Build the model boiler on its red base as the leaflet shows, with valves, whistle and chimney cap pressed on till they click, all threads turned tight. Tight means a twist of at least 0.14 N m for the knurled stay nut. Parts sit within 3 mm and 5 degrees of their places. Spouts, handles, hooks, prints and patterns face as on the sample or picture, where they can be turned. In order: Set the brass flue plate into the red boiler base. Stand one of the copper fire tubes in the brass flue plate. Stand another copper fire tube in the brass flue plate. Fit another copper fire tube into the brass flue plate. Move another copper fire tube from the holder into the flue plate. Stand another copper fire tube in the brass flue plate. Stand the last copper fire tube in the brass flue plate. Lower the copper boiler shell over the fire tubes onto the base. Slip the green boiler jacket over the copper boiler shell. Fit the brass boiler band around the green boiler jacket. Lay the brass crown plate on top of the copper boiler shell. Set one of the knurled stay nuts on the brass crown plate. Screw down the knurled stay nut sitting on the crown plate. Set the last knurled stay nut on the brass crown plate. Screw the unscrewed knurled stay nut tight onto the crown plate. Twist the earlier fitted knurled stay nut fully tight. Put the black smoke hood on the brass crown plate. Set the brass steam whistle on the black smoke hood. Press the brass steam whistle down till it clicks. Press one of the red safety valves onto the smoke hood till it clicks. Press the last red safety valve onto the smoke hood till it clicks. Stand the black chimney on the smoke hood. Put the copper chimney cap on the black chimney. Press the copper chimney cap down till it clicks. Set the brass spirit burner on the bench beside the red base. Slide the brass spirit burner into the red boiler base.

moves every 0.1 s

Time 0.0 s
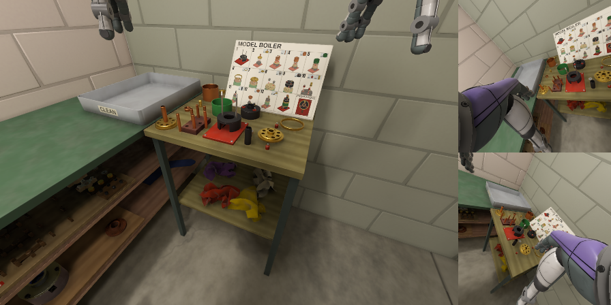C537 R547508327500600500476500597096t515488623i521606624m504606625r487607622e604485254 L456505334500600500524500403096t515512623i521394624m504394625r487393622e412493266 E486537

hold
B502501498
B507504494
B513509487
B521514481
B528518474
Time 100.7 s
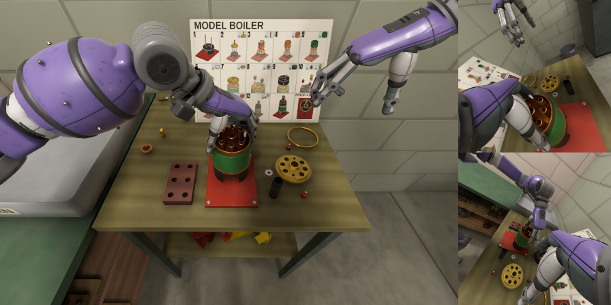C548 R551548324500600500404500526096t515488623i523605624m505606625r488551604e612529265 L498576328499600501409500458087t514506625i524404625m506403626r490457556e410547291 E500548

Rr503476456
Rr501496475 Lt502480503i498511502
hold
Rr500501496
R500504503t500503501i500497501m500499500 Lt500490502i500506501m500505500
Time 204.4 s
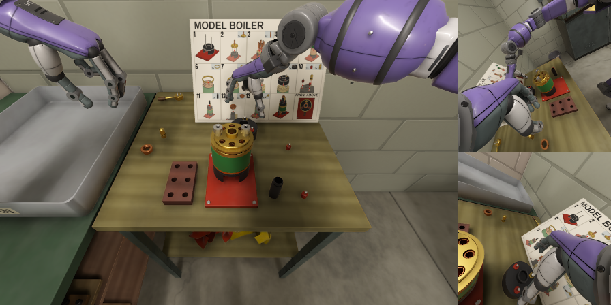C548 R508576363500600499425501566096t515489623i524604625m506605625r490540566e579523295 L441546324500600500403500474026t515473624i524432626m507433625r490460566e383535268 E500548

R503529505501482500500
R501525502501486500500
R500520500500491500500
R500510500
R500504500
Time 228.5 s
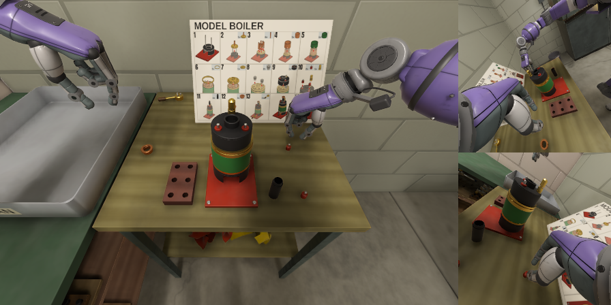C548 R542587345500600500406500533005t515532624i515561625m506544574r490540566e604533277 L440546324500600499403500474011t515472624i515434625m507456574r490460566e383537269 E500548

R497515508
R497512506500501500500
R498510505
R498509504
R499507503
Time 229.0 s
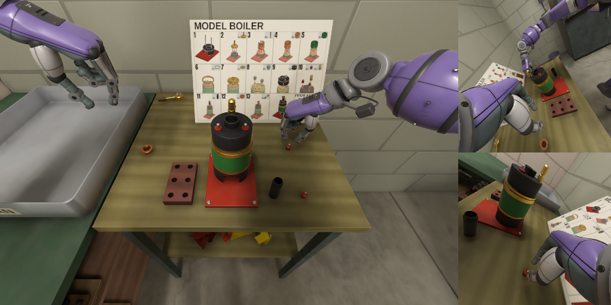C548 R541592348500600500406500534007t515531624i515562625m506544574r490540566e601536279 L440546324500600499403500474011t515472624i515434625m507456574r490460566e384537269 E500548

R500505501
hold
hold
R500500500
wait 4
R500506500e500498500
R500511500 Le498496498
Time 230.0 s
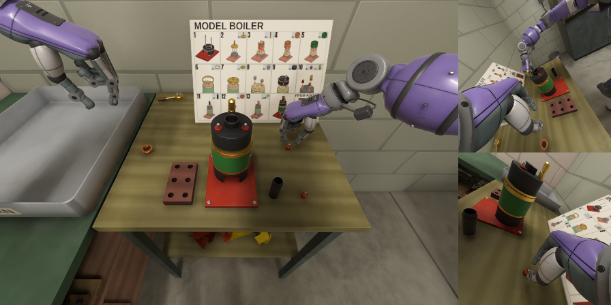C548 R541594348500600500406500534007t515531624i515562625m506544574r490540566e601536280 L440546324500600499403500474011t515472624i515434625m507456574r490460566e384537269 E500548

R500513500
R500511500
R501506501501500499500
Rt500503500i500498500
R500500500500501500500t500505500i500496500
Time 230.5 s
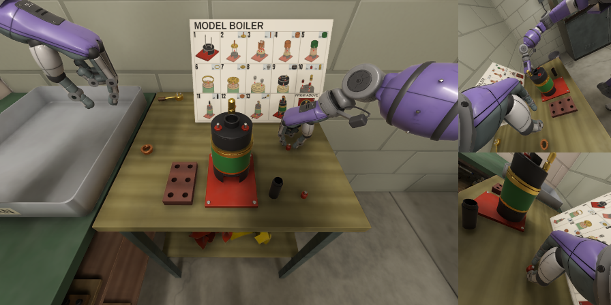C548 R541598348501600500406500534006t515532624i515562625m506544574r490540566e600537280 L440546324500600499403500474011t515472624i515434625m507456574r490460566e383536268 E500548

Rt500505500i500496500
Rt500505500i500495500
Rt500505500i500495500
Rt501503499i501497499r500500499
Rt501505498i501495498m500500497r500500497
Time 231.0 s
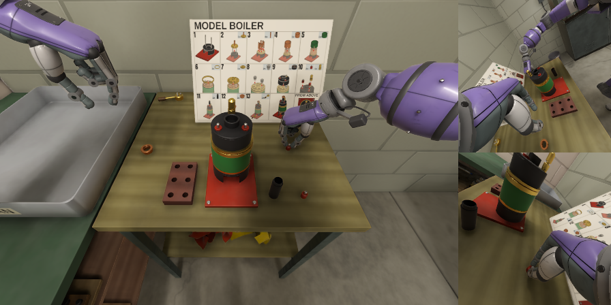C548 R541598348500600500406500535000t515537625i516557626m506544574r490540566e600537280 L440546324500600499403500474011t515472624i515434625m507456574r490460566e383536268 E500548

hold
Rt501507498i501494498m500500497r500500497
R500499500t500507498m500500497r500500497
R500492499500501500500m500500497r500500497
R499482498m500500497r500501498
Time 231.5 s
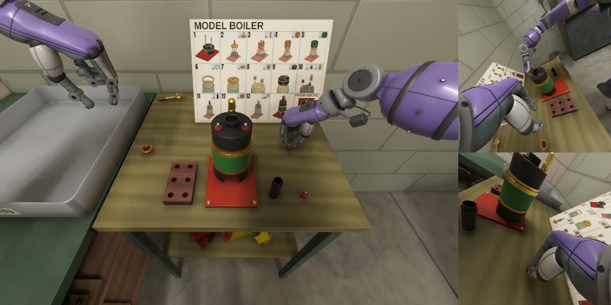C548 R541597348500600500407500536000t515538624i516556625m506544569r490540561e601537280 L440546324500600499403500474011t515472624i515434625m507456574r490460566e383536268 E500548

R495468492500502500500
R491458486500504500500
R486453480500505500500t501505499m500500498r500501499e509476491
R482452478500505500500
R475454477500505500500
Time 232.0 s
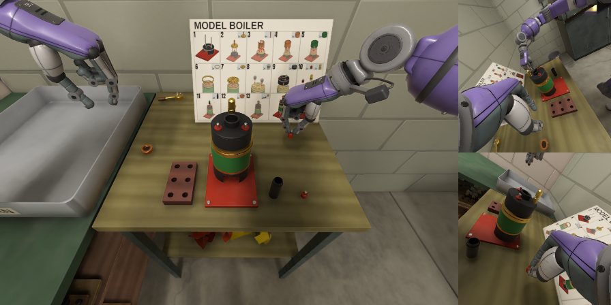C548 R536576341500600501409500542000t515538624i516556625m506544566r490542559e605527276 L440546324500600499403500474011t515472624i515434625m507456574r490460566e383536268 E500548

R469457479500505500500
R463463481499504500500
R458465483499505500500e485478513
R455469484500505500500e481476515
R454470485500505500500e476474517
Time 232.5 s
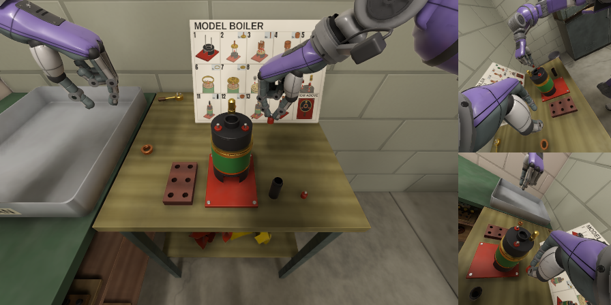C548 R517557331501600501413500549000t515538624i516556625m507544566r490542559e599517280 L440546324500600499403500474011t515472624i515434625m507456574r490460566e383536268 E500548

R454473486499504501500e474476517
R457475488500504501500
R461481489500504501500
R467487490500504500500
R476499493500503500500
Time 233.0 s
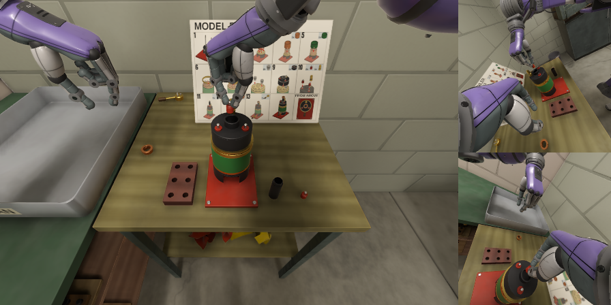C548 R496546325500600500417500556000t515538624i516556625m507544566r490542559e586507288 L440546324500600499403500474011t515472624i515434625m507456574r490460566e383536268 E500548

R484511495500502500500
R492517498
R497514500
R500508500
hold
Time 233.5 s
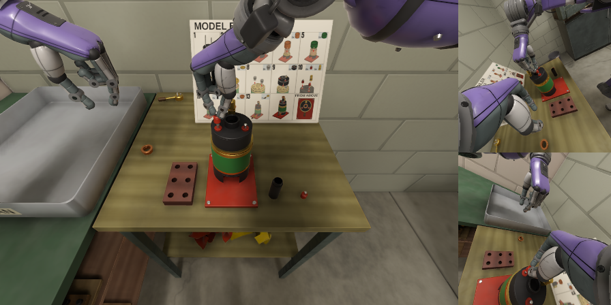C548 R491552324500600500418500557000t515538624i516556625m507544566r490542559e583508290 L441546324500600499403500474011t515472624i515434625m507456574r490460566e383536268 E500548

hold
R500500500
hold
hold
Rt502506498
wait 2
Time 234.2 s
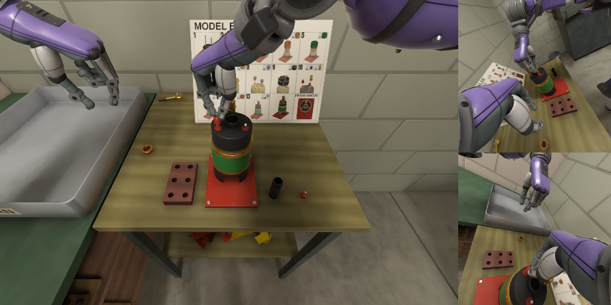C548 R491552324500600500418500557000t516539624i516556625m507544566r490542559e583508290 L440546324500600499403500474011t515472624i515434625m507456574r490460566e383536268 E500548

hold
R501500500
R501501500501501501500
R501504500
R500506500500500500500
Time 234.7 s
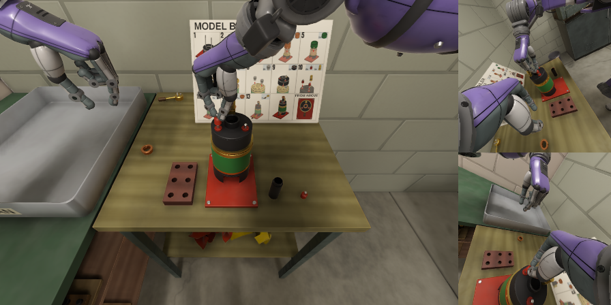C548 R491553324500600501418499558000t516539624i516556625m507544566r490542559e584508290 L440546324500600499403500474011t515472624i515434625m507456574r490460566e383536268 E500548

R500506500e499499500
R500505500
R500506499
R500500500
hold
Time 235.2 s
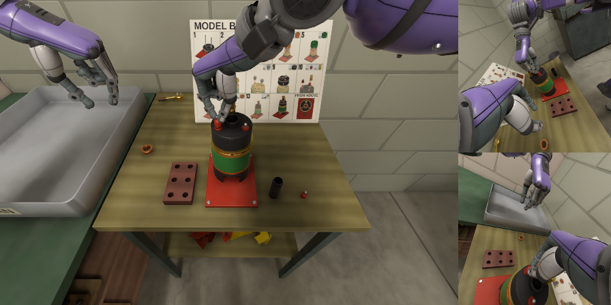C548 R491553324500600501418500558000t516539624i516556625m507544566r490542559e584508290 L440546324500600499403500474011t515472624i515434625m507456574r490460566e383536268 E500548

hold
Rt500505499
hold
hold
R500503500
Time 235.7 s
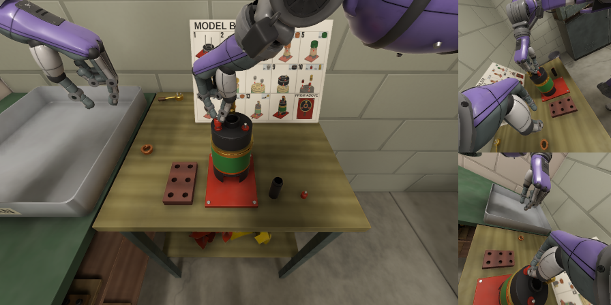C548 R491553324500600501418500558000t516539625i516556625m507544566r490542559e584508290 L440546324500600499403500474011t515472624i515434625m507456574r490460566e383536268 E500548

R500504500t500509496i501491497r500500499
R501506499t500511496i501489497m500501498r500501498
R501507499t500508497i501492498
R501508500t501506498i501494498m500500499
R501510500i501493498m500499501r500499501
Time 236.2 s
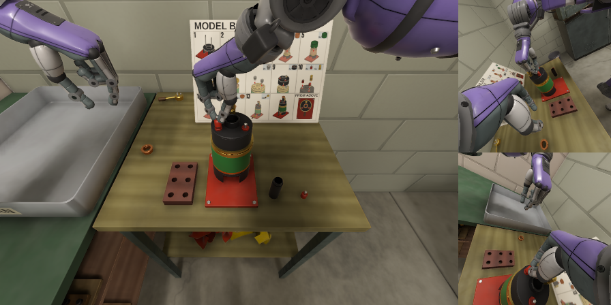C548 R491554324499600501418499557000t515539624i516556625m507545565r490543557e584508290 L441546324500600500403500474011t515472624i515434625m507456574r490460566e383536268 E500548

R501511500
R502512499
Rm500500502r500500501
hold
R501508500
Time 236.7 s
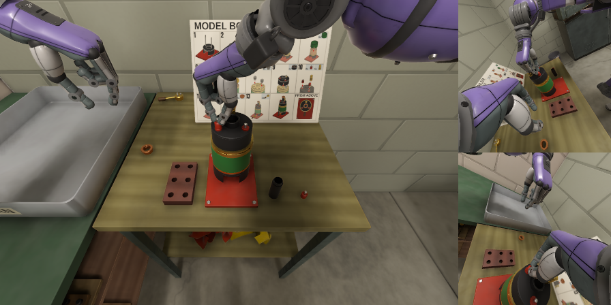C548 R491555324499600501418499557000t515539624i516556626m507544567r490542559e584509290 L440546324500600499403500474011t515472624i515434625m507456574r490460566e383536268 E500548

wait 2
R501505500
R501503500
R501503500
Rt501504499i501495498
Rt500502500i500498500
Rt500499500i500501500
Ri500501500
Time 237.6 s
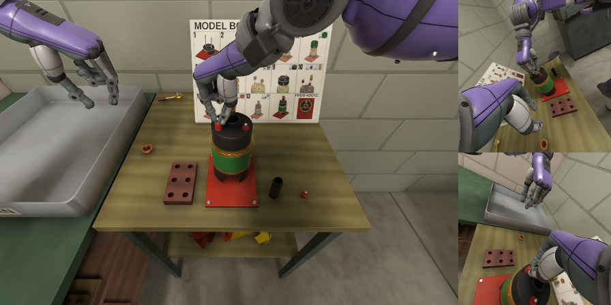C548 R492555324500600501418499557000t515539624i516557626m507544567r490542559e584509290 L440546324500600500403500474011t515472624i515434625m507456574r490460566e383536268 E500548

Rt500498500i500502500
Rt500497500i500503500
Rt500495500i499504500
Rt500495500i499504500
R500501500t500497500
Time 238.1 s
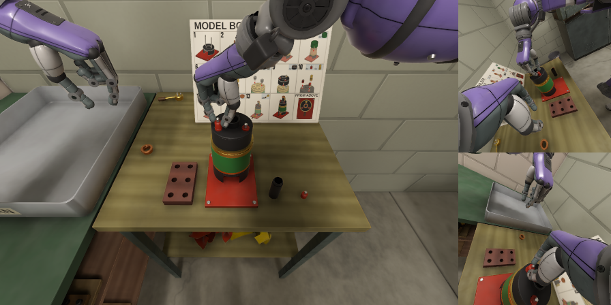C548 R492556324500600500418500558005t515533624i515562626m507544567r490542559e584509290 L440546324500600499403500474011t515472624i515434625m507456574r490460566e383536268 E500548

Rt501500500i500502499
R500498500t500501500i500500499
R500491500m500500501r500500501
R501483500t500498500m500500504r500498507
R506478499500499500500
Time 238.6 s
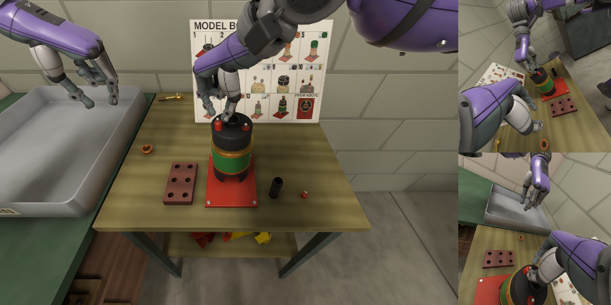C548 R492552323500600501418500558006t515533624i515563625m507544570r490540564e584508289 L440546324500600499403500474011t515472624i515434625m507456574r490460566e383536268 E500548

R514480497500497500500m499501504
R526493495500496500500m500500502e522501485
R537506494500496500500m500500502
R545518493500496500500
R548522492499495500500m500500502
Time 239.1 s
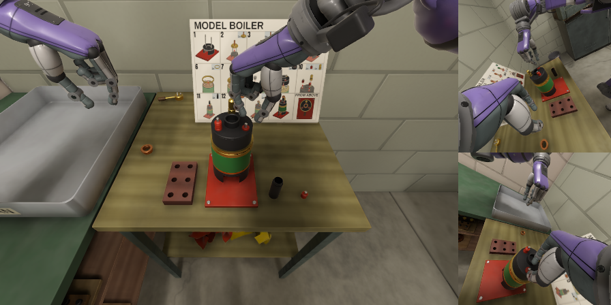C548 R509552321500600501414499552007t515532624i515563625m506544573r490540566e596511281 L440546324500600499403500474011t515472624i515434625m507456574r490460566e383536268 E500548

R548525491499495500500
R548526490500495500500e532519465
R546528489500495500500
R543531488500494499500
R537537486499494499500
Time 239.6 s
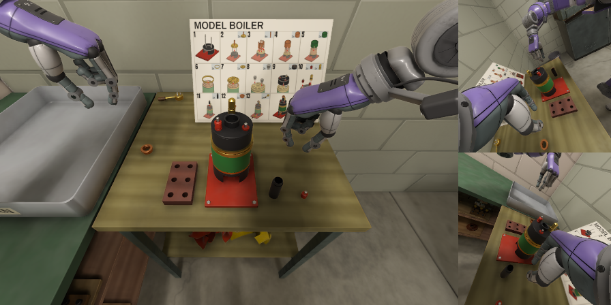C548 R532567315500600501410499543007t515532624i515563625m507544574r490540566e613522263 L440546324500600499403500474011t515472624i515434625m507456574r490460566e383536268 E500548

R531541486499495500500
R523544486499495500500
R515542488500496499500
R509537492500496499500
R505531495500497500500
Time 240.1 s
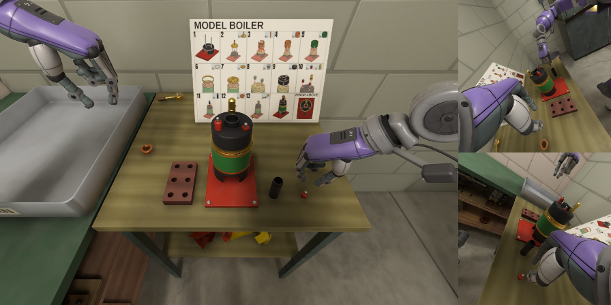C548 R541588309500600500407500536007t515532624i515563625m507544574r490540566e618530253 L440546324500600499403500474011t515472624i515434625m507456574r490460566e383536268 E500548

R502522498500498500500
R501515499e499500502
R500508500
hold
L500501500
hold
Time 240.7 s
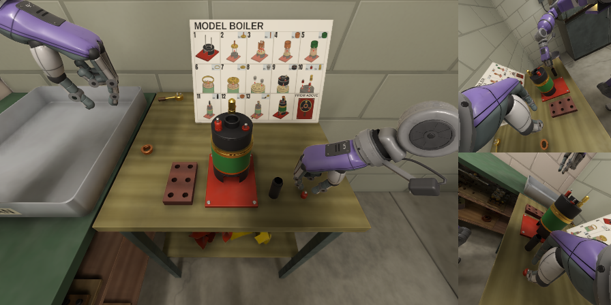C548 R542593309500600500406500535007t515532624i515563625m507544574r490540566e618532253 L441546324500600499403500474011t515472624i515434625m507456574r490460566e383536268 E500548

R500500500
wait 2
R500506500
R501511500
R501512500500499500500
R500510500
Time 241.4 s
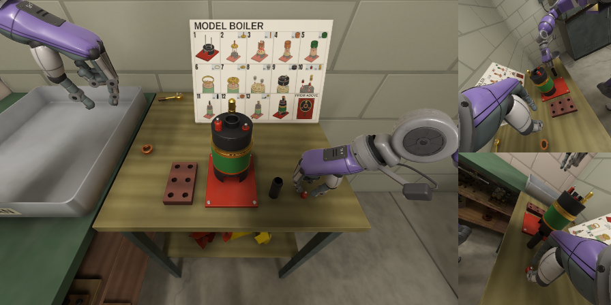C548 R542597309500600500406500534007t515532624i515563625m507544574r490540566e618533253 L441546324500600499403500474011t515472624i515434625m507456574r490460566e383536268 E500548

hold
R500502500t500501501i500499501
R500500500500501500500t500503501i500497501
Rt500504500i501495500
R500500500t500506500i501493500
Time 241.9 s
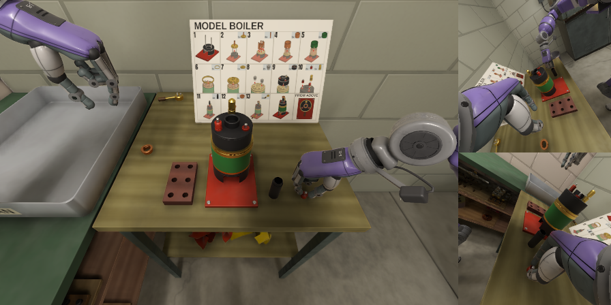C548 R542598309500600500406500535002t515534625i516559626m507544574r490540566e618533253 L441546324500600499403500474011t515472624i515434625m507456574r490460566e383536268 E500548

Rt500505500i501494500
Rt500502499i500497499
Rt501505498i501494497m500500497r500501498
Rr500500497
Rt500508498i501494498m500500497r500500497
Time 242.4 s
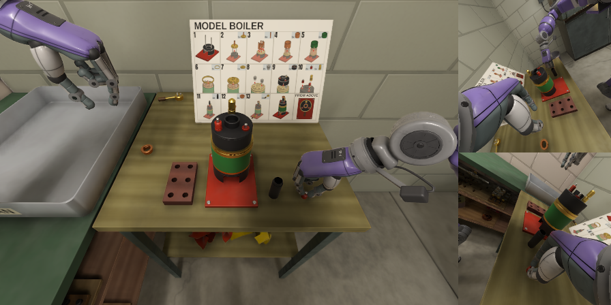C548 R542598309500600500406500535000t515536624i516556625m507544572r490540564e618533253 L441546324500600499403500474011t515472624i515434625m507456574r490460566e383536268 E500548

R500499500t500507498m500500497r500500497
R498492501500499500500m500500497r500500497
R494484503500496500500m500500497
R486476505500490500500m500500497r500501498
R480471508500485500500
